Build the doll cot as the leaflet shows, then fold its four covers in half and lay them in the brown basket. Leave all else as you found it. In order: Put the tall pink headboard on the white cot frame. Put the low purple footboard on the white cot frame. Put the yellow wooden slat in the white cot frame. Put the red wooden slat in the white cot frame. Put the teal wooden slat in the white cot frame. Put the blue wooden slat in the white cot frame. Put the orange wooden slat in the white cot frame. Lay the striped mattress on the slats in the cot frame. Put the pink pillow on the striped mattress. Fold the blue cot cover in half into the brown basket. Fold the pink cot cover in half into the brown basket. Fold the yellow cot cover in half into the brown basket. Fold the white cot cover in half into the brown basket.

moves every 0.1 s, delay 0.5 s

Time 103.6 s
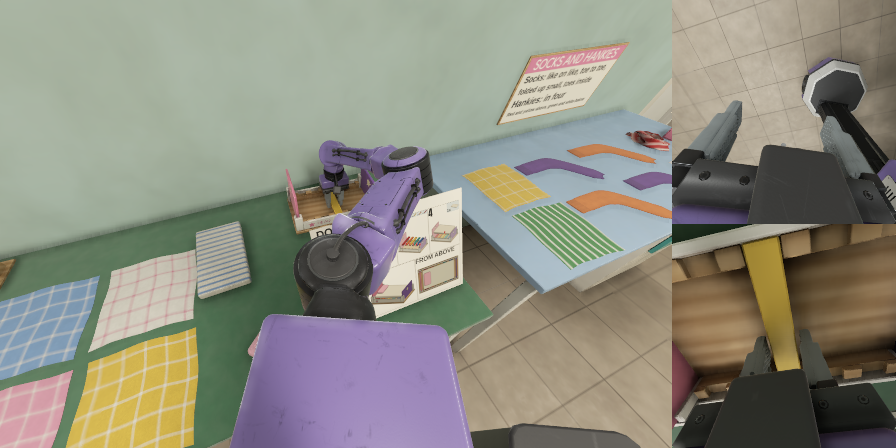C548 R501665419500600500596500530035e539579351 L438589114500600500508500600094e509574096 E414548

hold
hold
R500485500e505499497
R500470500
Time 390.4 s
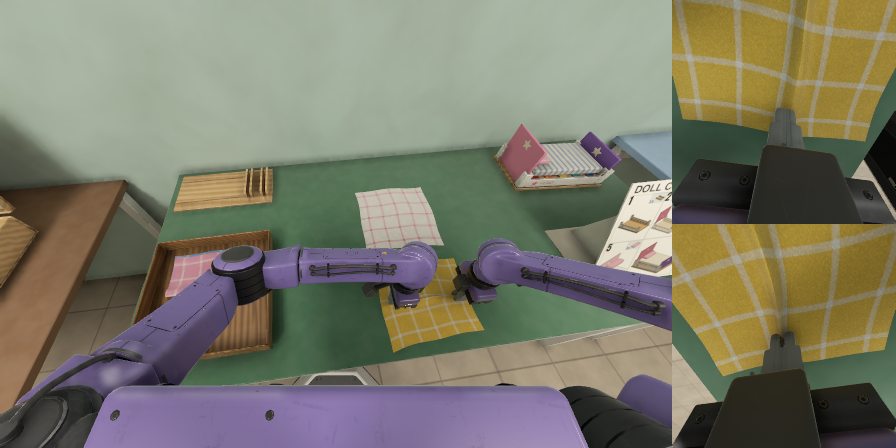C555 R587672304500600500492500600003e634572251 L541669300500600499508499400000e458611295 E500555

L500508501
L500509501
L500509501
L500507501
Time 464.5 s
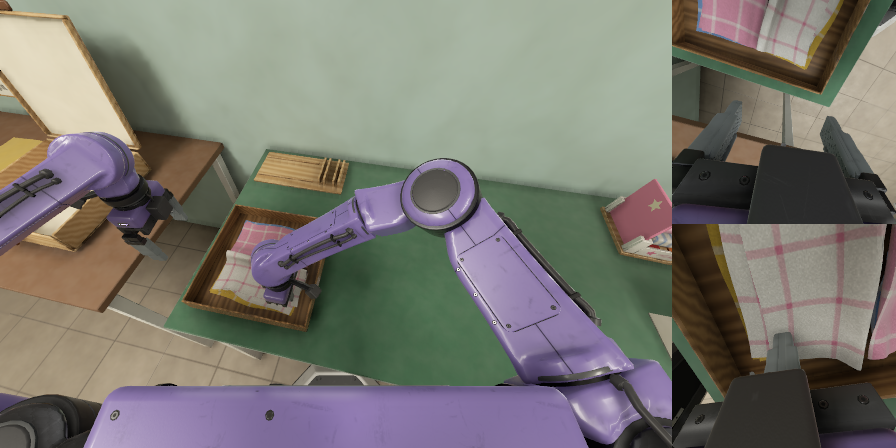C555 R470670303500600501520499598000e538565301 L410620320499600500494499400094e369574249 E500555

R500499499
R500500498
R500500497
R500500496
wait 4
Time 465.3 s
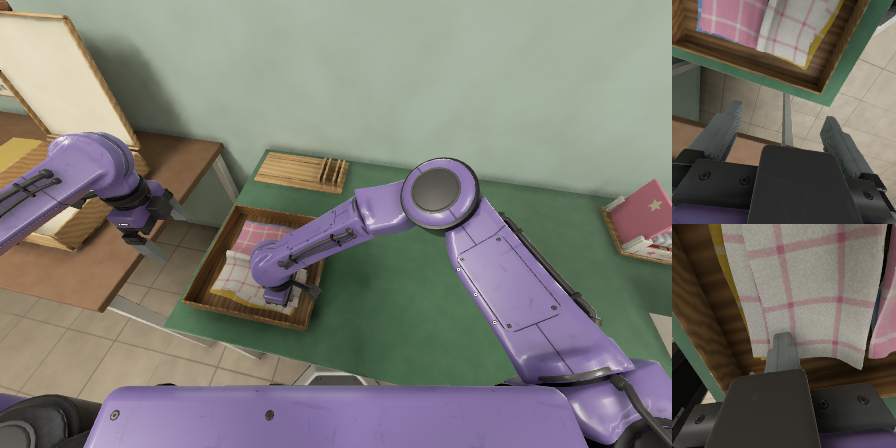C555 R469669302500600501520499598000e538565301 L410620320499600499494499400094e369574249 E500555

R500500500
hold
R500501499e503506502
R500501497e505509503
R499500497e505509503
R500500497e503507502
R499500497e502504501
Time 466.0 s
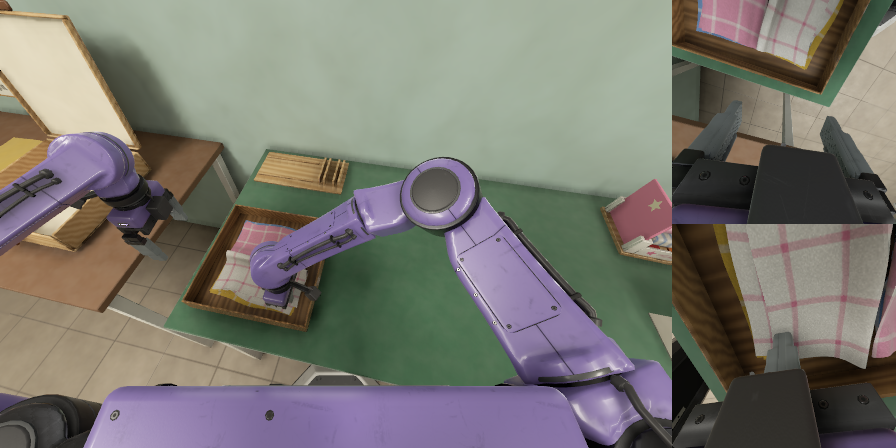C555 R469669301500600501520499598000e538565301 L410620320499600500494499400094e369574249 E500555

R500500496
hold
hold
R500500500
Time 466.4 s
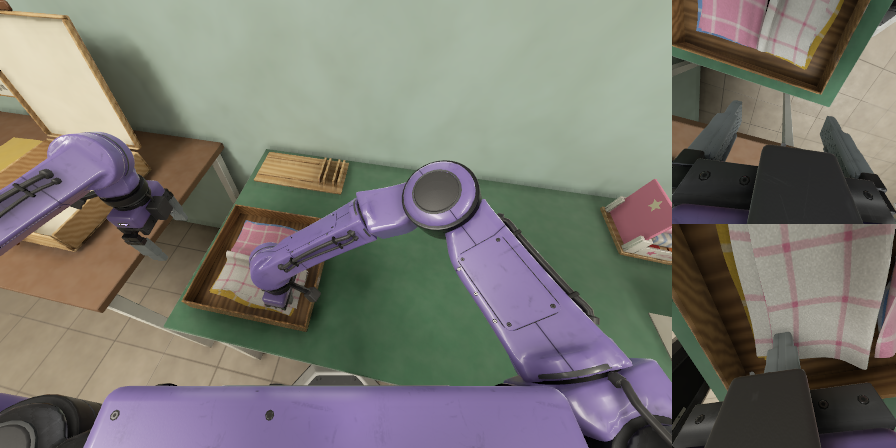C555 R469669301500600501520499598000e539567301 L410620320499600499494499400094e369574249 E500555

hold
hold
R500500499
R499500498
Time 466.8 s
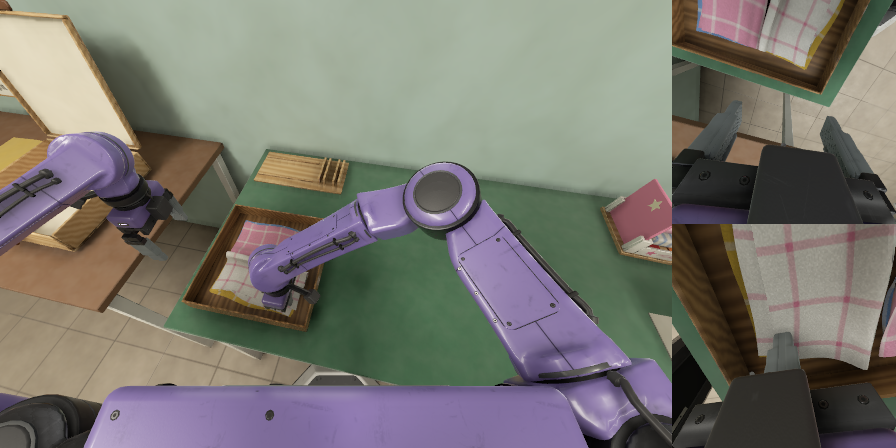C555 R469669300500600501520499598000e539568302 L410619320499600500494499400094e369574249 E500555

R499500497
R499500497
R499500497
R499500497
R499500496
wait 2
R500500499
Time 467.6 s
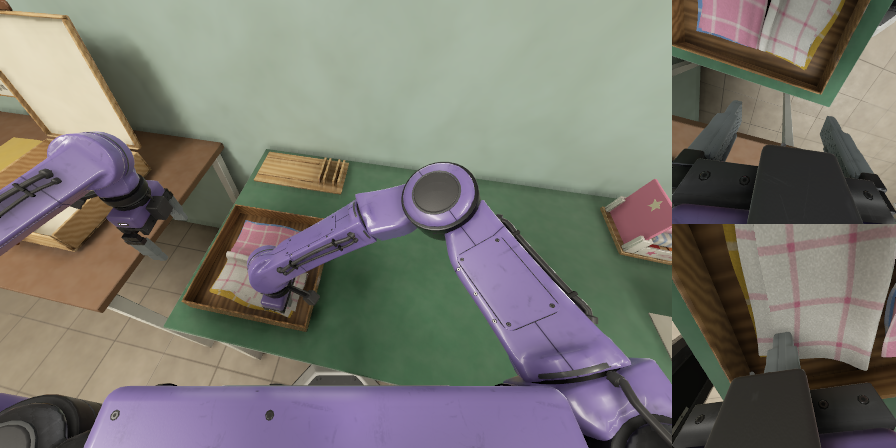C555 R469669299500600501520499598000e539568301 L410619320499600500494499400094e369574249 E500555

hold
hold
R500499499
hold
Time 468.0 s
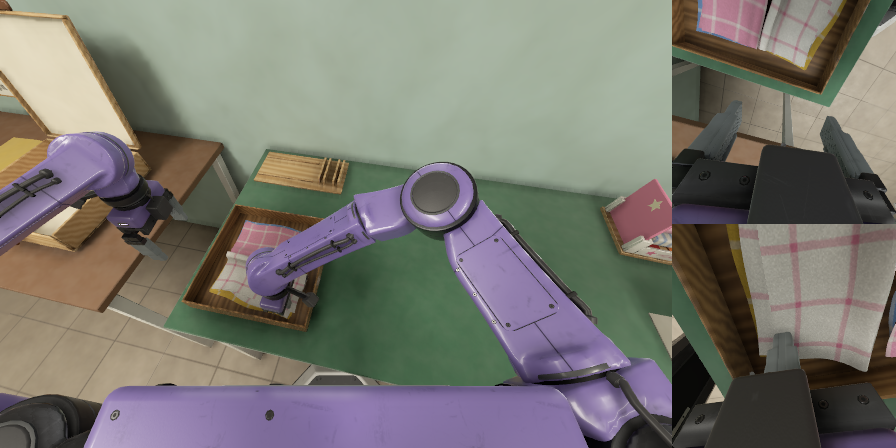C555 R468669298500600501520499598000e538567301 L410619320499600499494499400094e369574249 E500555

R499499498
R499500497
R499500496
hold
R499500497
R499500497
hold
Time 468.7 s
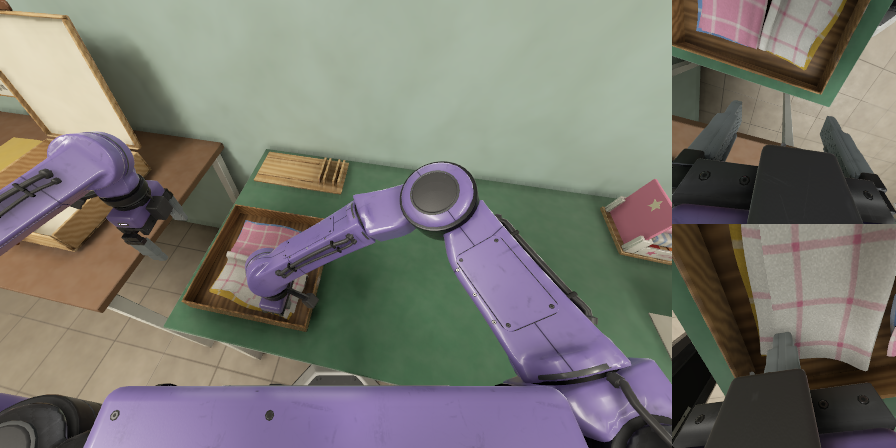C555 R468669297500600501520499598000e538567301 L410619320499600500494499400094e369574249 E500555

hold
hold
R500500499e504505502
Re503507502
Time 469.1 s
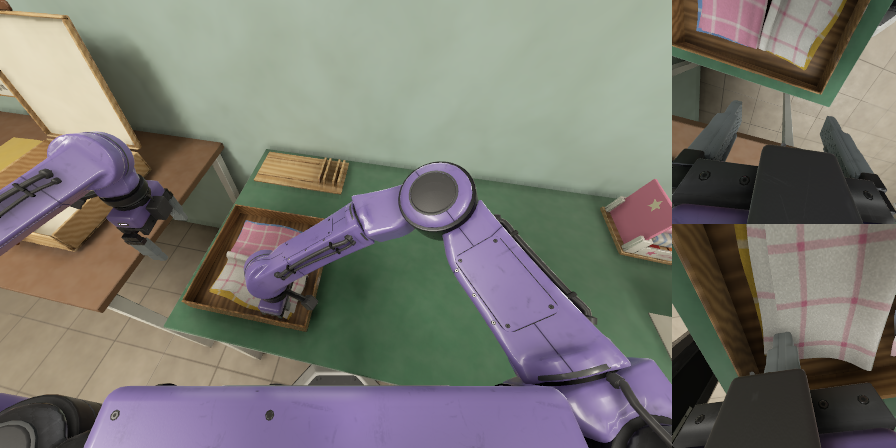C555 R468669296500600501520499598000e537567301 L410619320499600500494499400094e369574249 E500555

R500500498e506509503
R499500498e504508502
R499500497
R499500496
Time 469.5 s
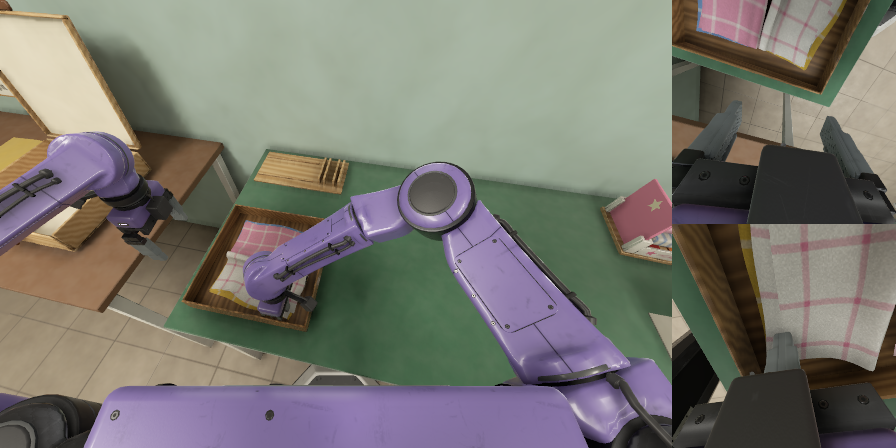C555 R468669296500600501520499598000e537567301 L410619320499600500494499400094e369574249 E500555

R499500496
R498500497
R499500498
hold
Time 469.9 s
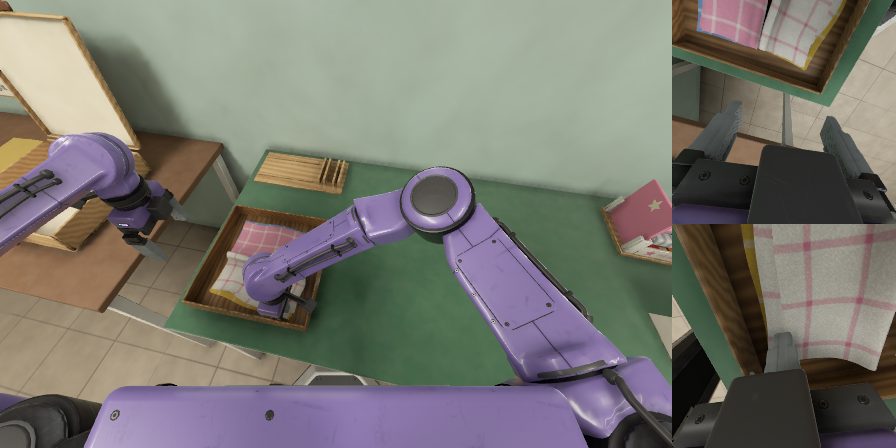C555 R467670295500600501520500598000e538570302 L410620320499600500494499400094e369574249 E500555

hold
hold
R501488500
R502476501
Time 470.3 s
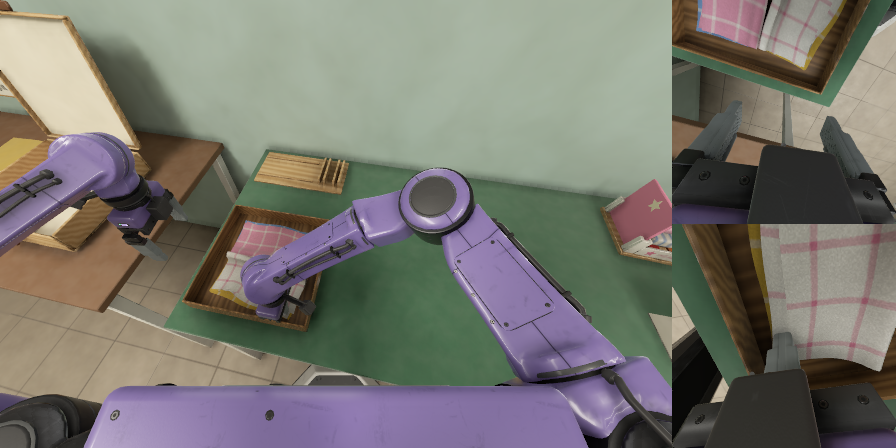C555 R467670294500600501520499598000e538570301 L410620320499600499494499400094e369574249 E500555

R504467503e511481502
R506466505e513481502
R509467507e516481502
R512468508e519481502
R515470509
R518471510
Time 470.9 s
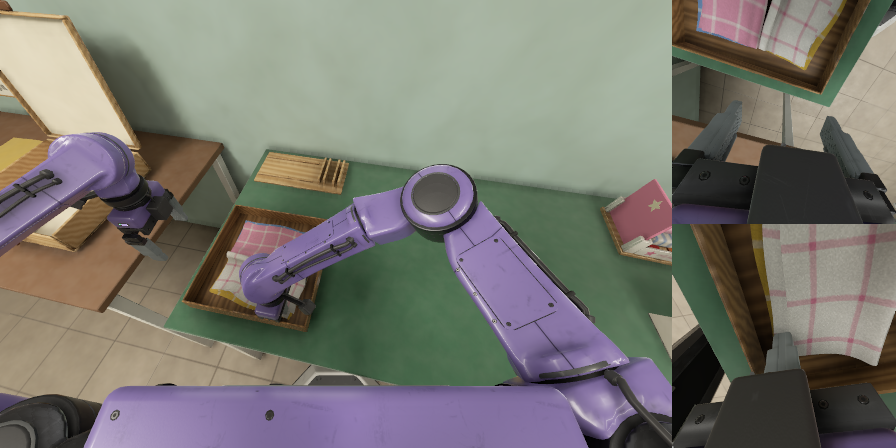C555 R467666294499600501520499598000e539568301 L410620320499600499494499400094e369574249 E500555

R519472510
R519473510
R513482507
R507491503
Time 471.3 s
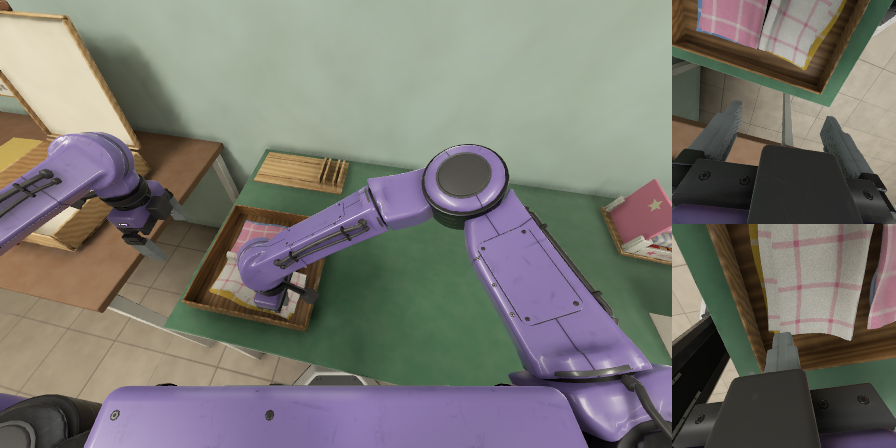C555 R470654296499600501520499598000e544561302 L410620320499600499494499400094e369574249 E500555

hold
R500499500
hold
R500500500
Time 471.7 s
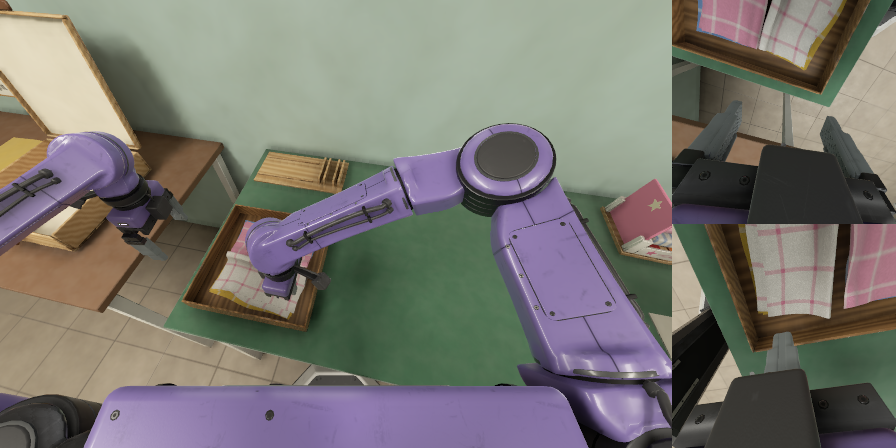C555 R476644299499600501520499598000e552554302 L410619320499600500494499400094e369574249 E500555

R510495501500501500540e510498501
R526485502500504500540e527489499
R541475503500506500540e544482496
R549472504500508500540
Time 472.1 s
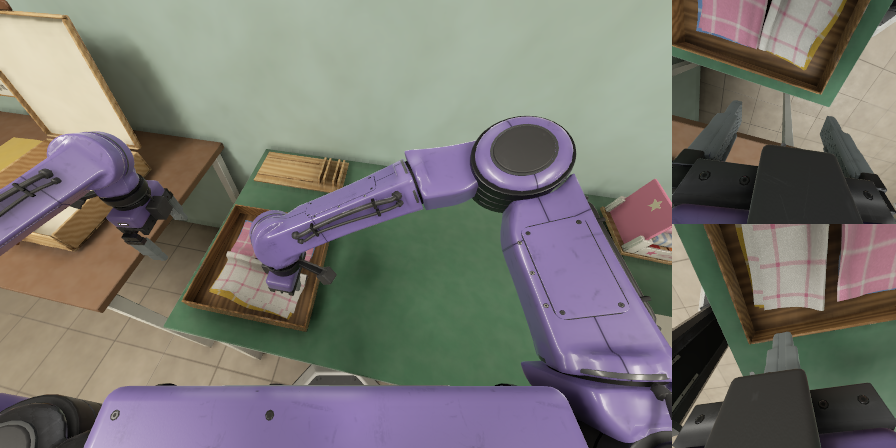C555 R478642300499600501520499598000e554552302 L410619320499600499494499400094e369574249 E500555

R553475505500508500540
R556482506500508499514e555485486
R557487507499507499500e557490483
R558490507499507499500e557497481
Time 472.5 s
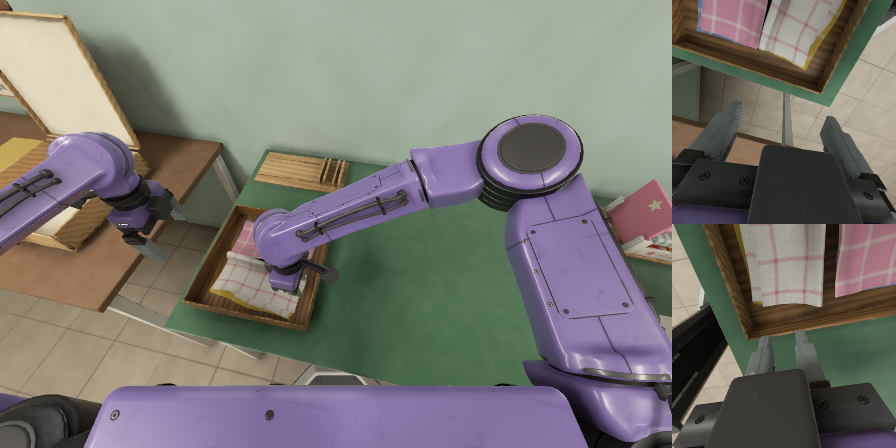C555 R481641300500600501522499598040e558551302 L410620320499600500494499400094e369574249 E500555

R559492507499508499500
R560492507500508499500
R560492508500508499500e555503469
R559492508500507499500e554507466
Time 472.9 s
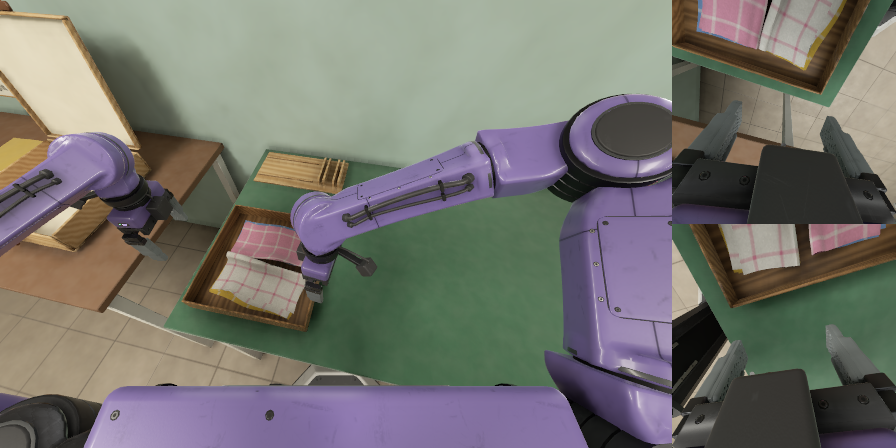C555 R498632302499600501530499595094e576544299 L410620320499600500494499400094e369574249 E500555

R559492508500507499500e551511463
R559492507500507499500e548513459
R549493506500506499500
R530496503
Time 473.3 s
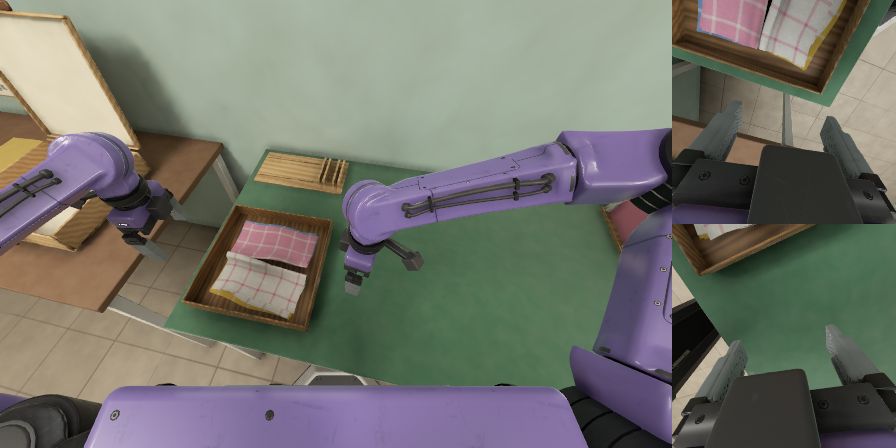C555 R518629304499600501539500592094e595543291 L410620320499600499494499400094e369574248 E500555

R513498502499502499500
hold
R500500501
hold
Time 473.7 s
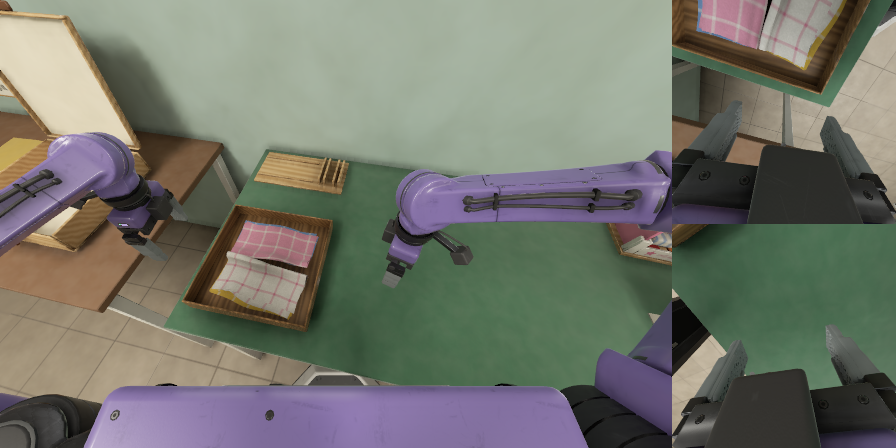C555 R538626307499600501546499589094e614547278 L410620320499600499494499400094e369574248 E500555

hold
hold
hold
hold
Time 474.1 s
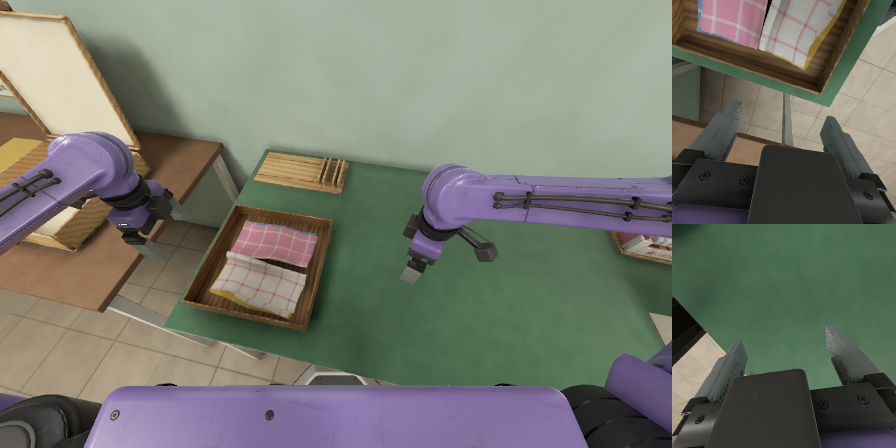C555 R546625308500600501549500587094e619548272 L410619320499600500494499400094e369574249 E500555

hold
hold
hold
hold
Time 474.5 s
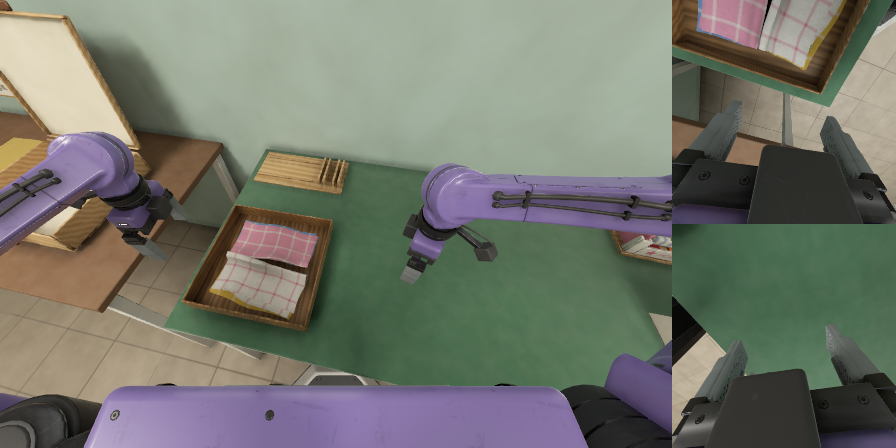C555 R546625308500600500549500587094e619548273 L410619320499600500494499400094e369574249 E500555

hold
hold
hold
hold
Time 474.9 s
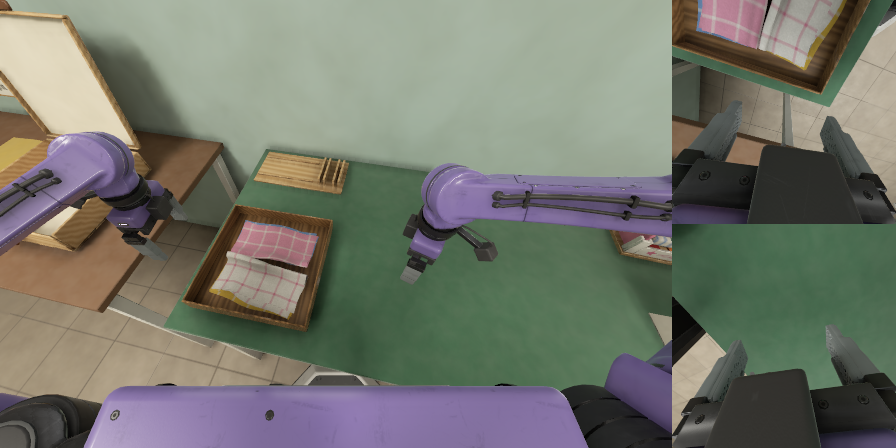C555 R546625308500600500549500587094e619548273 L410619320499600499494499400094e369574249 E500555

hold
hold
hold
hold
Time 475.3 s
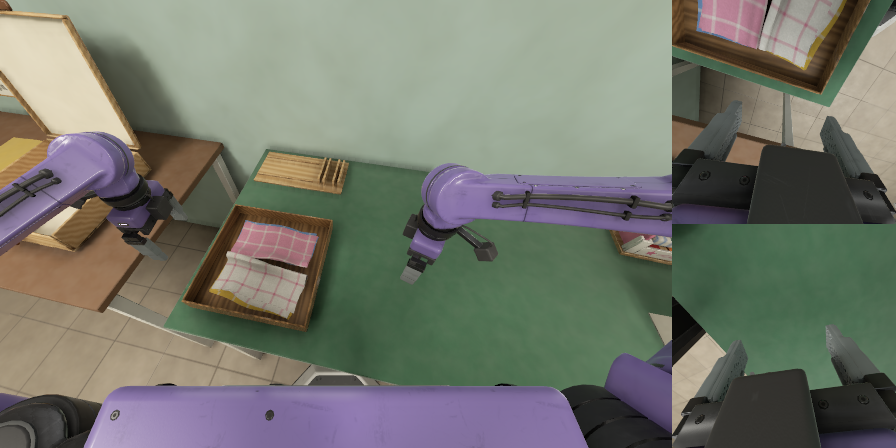C555 R546625308500600500549500587094e619548273 L410619320499600500494499400094e369574249 E500555

hold
